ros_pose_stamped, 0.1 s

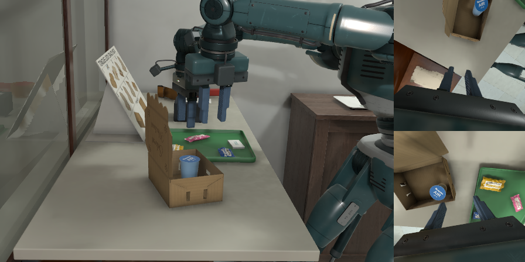R 510 -179 149, 0 1 -100, 6 -100 -1, 64. L 550 136 247, -3 -14 -99, -100 -7 4, 27. Base. Camera 839 919 471, -30 -91 -29, -95 30 4
right_pose: {position: {x: 0.5105, y: -0.1794, z: 0.1487}, orientation: {x: -0.999, y: -0.031, z: -0.001, w: 0.003}}
right_gripper: {position: 0.0643}
left_pose: {position: {x: 0.5502, y: 0.1360, z: 0.2472}, orientation: {x: 0.730, y: -0.680, z: 0.039, w: 0.062}}
left_gripper: {position: 0.0275}
base: {forward: 0.0000, left: 0.0000, turn_left: 0.000}

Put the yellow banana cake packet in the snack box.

right_pose: {position: {x: 0.5091, y: -0.2036, z: 0.1477}, orientation: {x: -0.999, y: 0.038, z: -0.001, w: 0.003}}
left_pose: {position: {x: 0.5505, y: 0.1361, z: 0.2468}, orientation: {x: 0.730, y: -0.680, z: 0.039, w: 0.062}}
base: {forward: 0.0001, left: -0.0002, turn_left: 0.000}
